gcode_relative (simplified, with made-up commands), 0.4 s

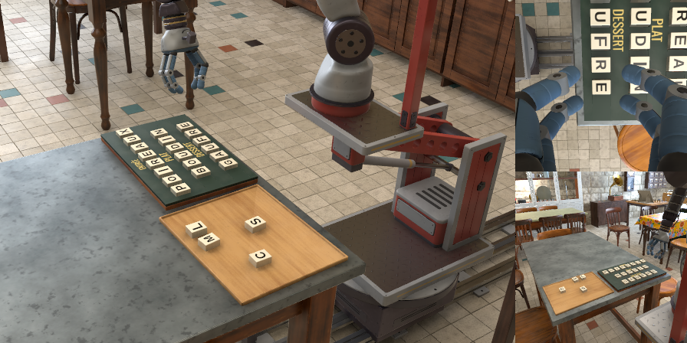R 677 -167 150, 1 37 -93, 100 0 1, 42, tips 18 -29 147, 18 29 146, -18 29 146, -18 -29 147. Base. Camera 1491 1342 936, -49 -70 -52, -83 55 4

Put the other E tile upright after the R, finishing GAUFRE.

G91 G1 X-0.2 Y0.0 Z3.0 A0.0 B0.0 C0.0 S41.5
